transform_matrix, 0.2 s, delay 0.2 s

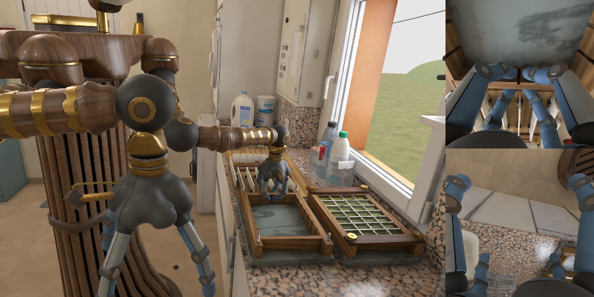R 615 -469 323, 0 0 -100, 0 100 0, 195, tips 0 -110 179, 109 0 179, 0 109 179, -109 0 179. L 597 309 72, -5 9 -99, -21 -97 -8, 22, tips 0 21 178, 21 1 178, -1 -21 178, -21 -2 178. Base. Camera 895 -788 697, -41 84 -35, 89 45 4
right matrix: -1.000 0.001 -0.001 0.615 0.001 1.000 0.001 -0.469 0.001 0.001 -1.000 0.323; gripper: 0.195; thumb: 0.000 -0.110 0.179; index: 0.109 0.000 0.179; middle: 0.000 0.109 0.179; ring: -0.109 0.000 0.179
left matrix: 0.977 -0.208 -0.045 0.597 -0.204 -0.975 0.091 0.309 -0.063 -0.079 -0.995 0.072; gripper: 0.022; thumb: 0.000 0.021 0.178; index: 0.021 0.001 0.178; middle: -0.001 -0.021 0.178; ring: -0.021 -0.002 0.178
base: 0.000 0.000 0.000

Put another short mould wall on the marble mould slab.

right matrix: -1.000 0.001 0.000 0.616 0.001 1.000 0.000 -0.469 0.000 0.000 -1.000 0.323
left matrix: 0.977 -0.208 -0.044 0.597 -0.204 -0.975 0.090 0.309 -0.061 -0.079 -0.995 0.073; thumb: 0.000 0.022 0.178; index: 0.022 0.001 0.178; middle: -0.001 -0.022 0.178; ring: -0.022 -0.002 0.178
